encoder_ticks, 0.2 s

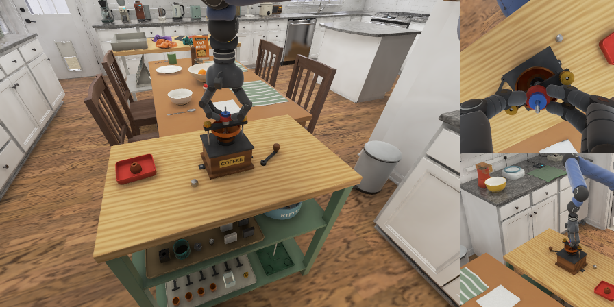R joints 123 19 -109 96 -79 30 93, 760 -18 188, 0 -1 -100, 31 95 -1, 31, tips 0 -29 159, 15 24 160, -15 26 160. Torso joints 497. Base. Head -3 38. Camera 143 -7 526, 79 -3 -62, -4 -100 0
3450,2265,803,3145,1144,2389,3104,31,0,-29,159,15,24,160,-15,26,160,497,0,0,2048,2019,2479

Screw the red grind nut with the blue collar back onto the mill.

3452,2265,800,3146,1148,2394,3378,16,0,-20,155,15,18,157,-15,17,157,497,0,0,2048,2021,2479
